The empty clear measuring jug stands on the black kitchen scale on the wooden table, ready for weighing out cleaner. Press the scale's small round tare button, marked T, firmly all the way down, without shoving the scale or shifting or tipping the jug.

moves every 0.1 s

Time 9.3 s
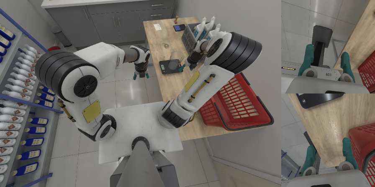C567 R582646356500600500599500514072e558549296 L499634333500600500599500514072e460544275

R499499499500500500460 L499499499
R495503504501500499460
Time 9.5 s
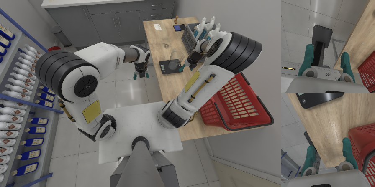C567 R582646357500600500599500514072e558549296 L499634333500600500599500514072e460544276

R489509512502500498460
R483516522503500498500
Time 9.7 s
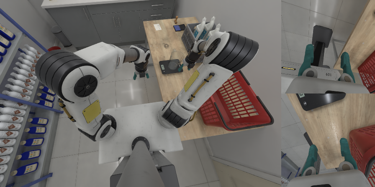C567 R579649360502600501599498514048e558550298 L499634333500600500599500514072e460544276

R478522530505500497460
R475526533506500496465
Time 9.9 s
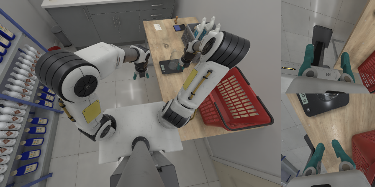C567 R575654366504600504599496513015e558553303 L499634333500600500599500514072e460544276

R474528534506500496500
R475529533506500496500
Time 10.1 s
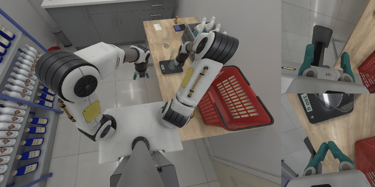C567 R570660373506600507599493513000e557556308 L499634333500600500599500514072e460544275

R476531532506500496500
R477533530507500496500
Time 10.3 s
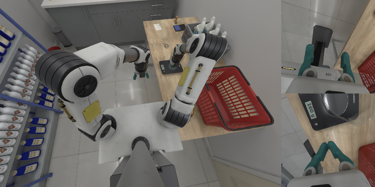C567 R566667380509599511599490513000e555561314 L499634333500600500599500514072e460544275

R478536528507500496500
R482537524506500496500
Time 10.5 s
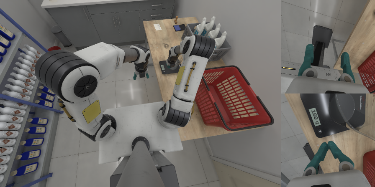C567 R562674385511598515598487512000e552567320 L499634332500600500599500514072e460544275

R485537519506500496500
R490533513505500496500
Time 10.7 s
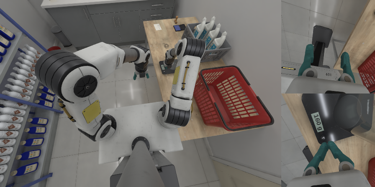C567 R559682389514597518598484512000e549573325 L499634332500600500599500514072e460544275

R494527507505500497500
R497518503
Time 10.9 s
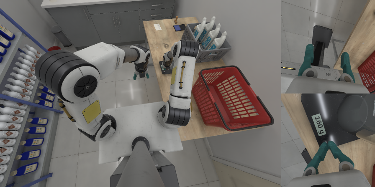C567 R559687390516597520598482512000e546577328 L499634332500600500599500514072e460544275

R499510500502500499500
R499504499
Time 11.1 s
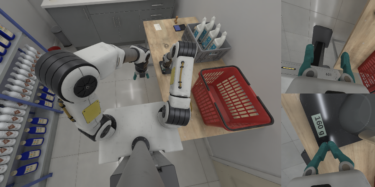C567 R559689391516597521598481511000e545579329 L499634332500600500599500514072e460544275

hold
hold
hold
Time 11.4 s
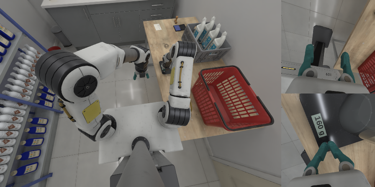C567 R558689391516596521598481511000e545579329 L499634332500600500599500514072e460544275

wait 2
R499497498
hold
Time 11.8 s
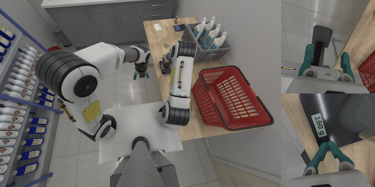C567 R558689391516596521598481511000e545579329 L499634332500600500599500514072e460544275

R499498498
hold
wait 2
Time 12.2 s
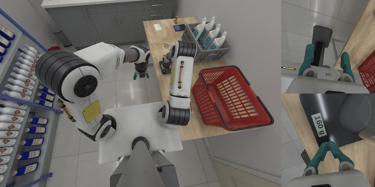C567 R558689390516596521598481511000e545579329 L499634332500600500599500514072e460544275

R500504499
R500510499
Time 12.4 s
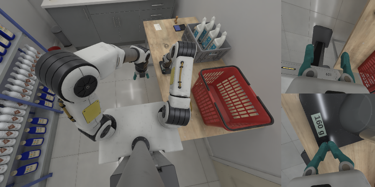C567 R559690391516596521598481511000e545579329 L499634332500600500599500514072e460544275

R500512499
R499510499
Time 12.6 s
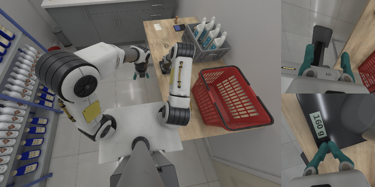C567 R559693390516596521598481511000e545581330 L499634332500600500599500514072e460544275

R499506499
R499505499
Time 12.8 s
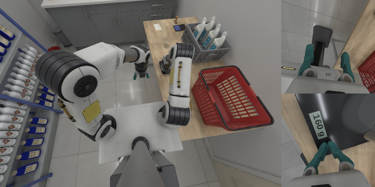C567 R559694390516596521598481511000e545582331 L499634332500600500599500514072e460544275

R499504499
R499504499
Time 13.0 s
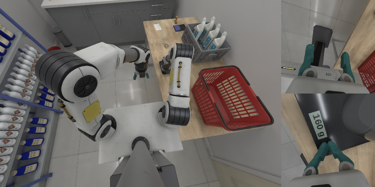C567 R559695391516596521598481511000e545583331 L499634333500600500599500514072e460544276

hold
hold
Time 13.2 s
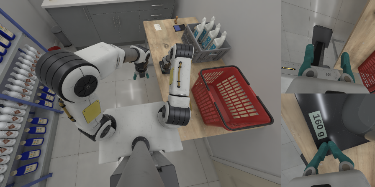C567 R559695391516596521598481511000e545583332 L499634333500600500599500514072e461544276

R499495499
R499486498
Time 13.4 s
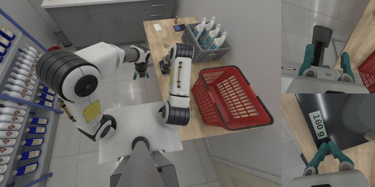C567 R559694391516596521598481511000e545583331 L499634333500600500599500514072e460544276

R500472492
R501463484501500500540
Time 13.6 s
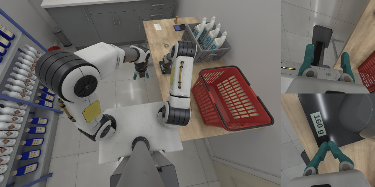C567 R559688389516596521598481511000e544579329 L499634332500600500599500514072e460544275

R501457475500500500540
R502456469500500500540
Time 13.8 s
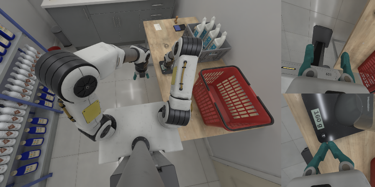C567 R559679384516596522598481511000e545571325 L499634332500600500599500514072e460544275

R503456466500500500540
R503460465499500500540
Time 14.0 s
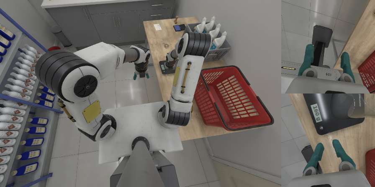C567 R560671377516596523598481511037e545562318 L499634332500600500599500514072e460544275

R502467469499500500540
R501476476499500500529
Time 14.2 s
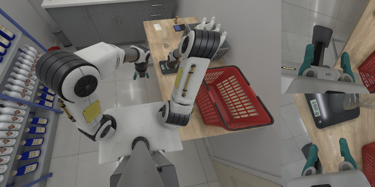C567 R560665372516596522598481511069e544556311 L499634333500600500599500514072e460544276

R501487486
R500495494
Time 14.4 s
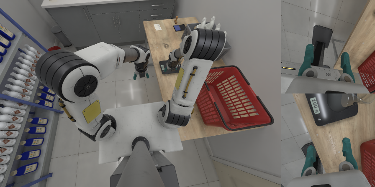C567 R560663370516596522598481511071e544553308 L499634333500600500599500514072e460544276

hold
hold
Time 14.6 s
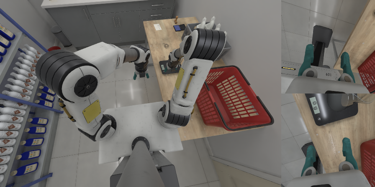C567 R560663370516596522598481512071e544553308 L499634333500600500599500514072e460544276

hold
hold
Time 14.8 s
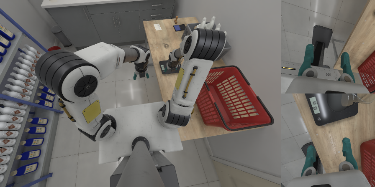C567 R560663369516596521598481512071e545553308 L499634333500600500599500514072e460544275

hold
hold
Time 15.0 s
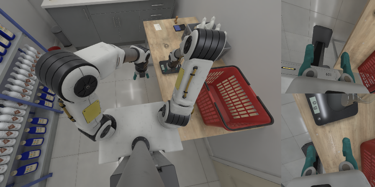C567 R560663369516596521598481512071e545553308 L499634333500600500599500514072e460544276

hold
hold
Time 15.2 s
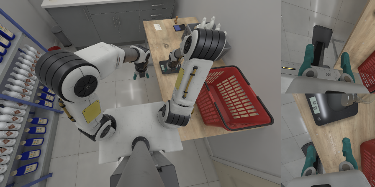C567 R560663369516596521598481512071e545553308 L499634333500600500599500514072e460544275

hold
hold
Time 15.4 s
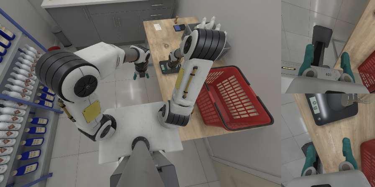C567 R560663369516596521598481512071e545553308 L499634333500600500599500514072e460544275

hold
hold
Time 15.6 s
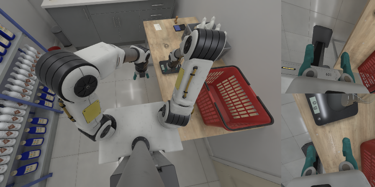C567 R560663369516596521598481512071e545553308 L499634333500600500599500514072e460544275

done
